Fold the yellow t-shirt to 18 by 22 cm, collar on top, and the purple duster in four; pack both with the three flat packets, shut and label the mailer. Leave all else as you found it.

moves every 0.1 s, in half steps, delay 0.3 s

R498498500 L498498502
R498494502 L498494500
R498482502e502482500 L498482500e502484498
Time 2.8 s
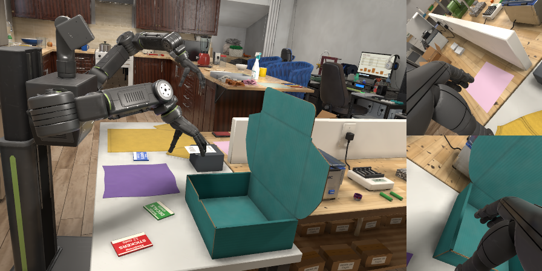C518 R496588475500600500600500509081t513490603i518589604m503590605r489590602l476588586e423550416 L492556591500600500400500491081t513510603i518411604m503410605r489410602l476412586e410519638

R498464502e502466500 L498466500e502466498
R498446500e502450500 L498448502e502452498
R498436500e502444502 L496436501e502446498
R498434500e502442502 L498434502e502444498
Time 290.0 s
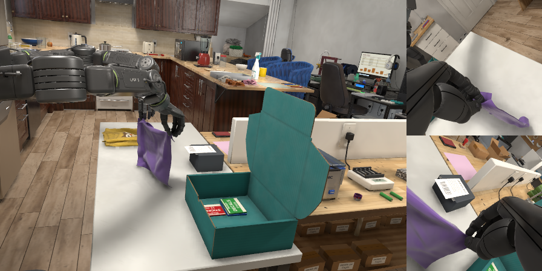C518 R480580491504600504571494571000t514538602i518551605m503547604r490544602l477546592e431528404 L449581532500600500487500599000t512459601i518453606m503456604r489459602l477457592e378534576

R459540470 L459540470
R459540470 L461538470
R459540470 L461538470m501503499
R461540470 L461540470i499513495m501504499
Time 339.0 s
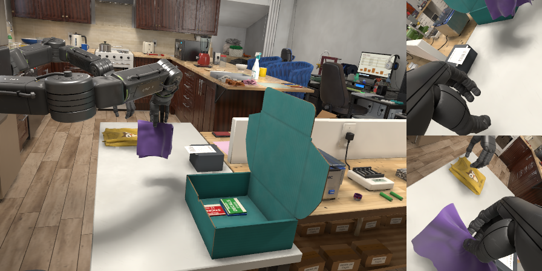C518 R468574493500600500471500596002t514535603i518550605m503548605r489546603l476546592e436538411 L426585551500600500403500523030t512482604i518439606m503440606r489439602l477437592e341531594

B541465501
B545461501
B547460501
B547460501
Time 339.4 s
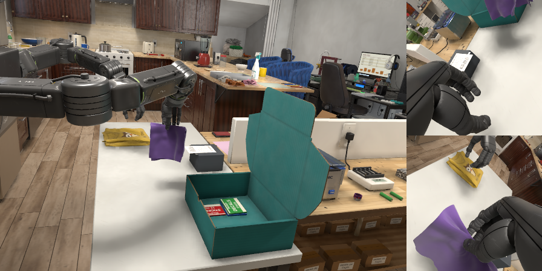C518 R484574486500600500470500596002t514535603i518550605m503548605r489546603l476546592e453539404 L442585544500600500403500522030t512482604i518439606m503440606r489439602l477437592e359531586

B546461501
B543463501
B537468501
B530474501
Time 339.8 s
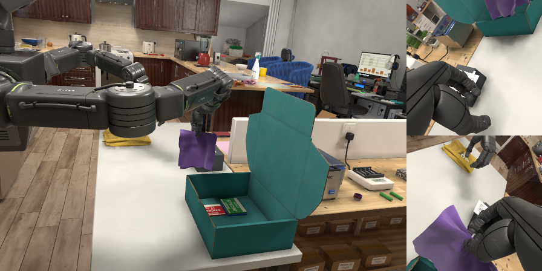C518 R506574477500600500470500595002t514535603i518550605m503548605r489546603l476546592e472538396 L464585535500600500402500522030t512482604i518439606m503440606r489439602l477437592e377531578

B522481500
B513489500
hold
hold
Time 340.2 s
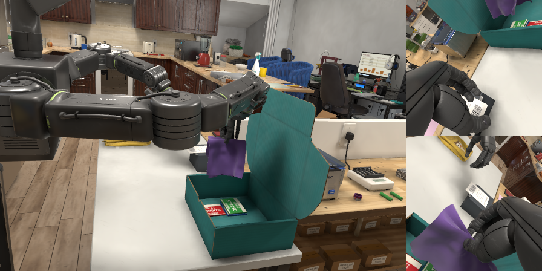C518 R529574468500600500470500595002t514535603i518550605m503548605r489546603l476546592e496538386 L486585526500600500402500522030t512482604i518439606m503440606r489439602l477437592e399531569

hold
hold
hold
hold
